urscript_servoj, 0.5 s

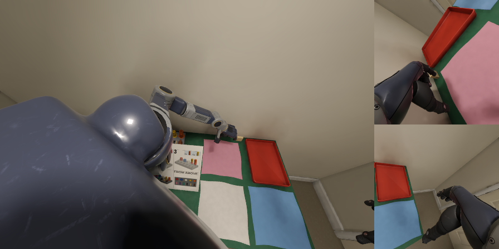R joints 59 57 -62 119 44 -98 34, 461 -239 377, 0 0 -100, 100 0 0, 96, tips 15 -12 123, 21 106 124, 4 106 125, -13 107 122, -28 104 102. L joints 51 67 -118 69 82 -18 -32, 558 241 90, 18 16 -97, -65 76 1, 55, tips 15 1 125, 15 -95 126, 6 -44 74, -11 -40 66, -21 -40 59. Torso joints 725. Base. Head 52 52. Camera 80 59 800, 38 48 -79, 79 -62 0
servoj([1.0334, 1.0018, -1.0797, 2.0803, 0.7734, -1.7177, 0.5983]) # right
rq_move(0) # right
set_thumb([0.015, -0.012, 0.123]) # right
set_index([0.021, 0.106, 0.124]) # right
set_middle([0.004, 0.106, 0.125]) # right
set_ring([-0.013, 0.107, 0.122]) # right
set_little([-0.028, 0.104, 0.102]) # right
servoj([0.8965, 1.1659, -2.0651, 1.2078, 1.4231, -0.3149, -0.5508]) # left
rq_move(108) # left
set_thumb([0.015, 0.001, 0.125]) # left
set_index([0.015, -0.095, 0.126]) # left
set_middle([0.006, -0.044, 0.074]) # left
set_ring([-0.011, -0.040, 0.066]) # left
set_little([-0.021, -0.040, 0.059]) # left
set_torso([0.725])
set_base([0.000, 0.000, 0.0000])
set_head([0.9060, 0.9088])

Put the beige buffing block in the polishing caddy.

servoj([1.0346, 1.0011, -1.0797, 2.0811, 0.7740, -1.7177, 0.5977]) # right
servoj([0.7046, 0.9459, -1.7812, 1.0564, 0.5282, -0.4011, -0.0299]) # left
rq_move(131) # left
set_thumb([0.015, -0.002, 0.124]) # left
set_index([0.015, -0.089, 0.126]) # left
set_middle([0.006, -0.043, 0.074]) # left
set_ring([-0.010, -0.040, 0.066]) # left
set_little([-0.021, -0.039, 0.059]) # left
set_base([0.000, 0.000, -0.0001])
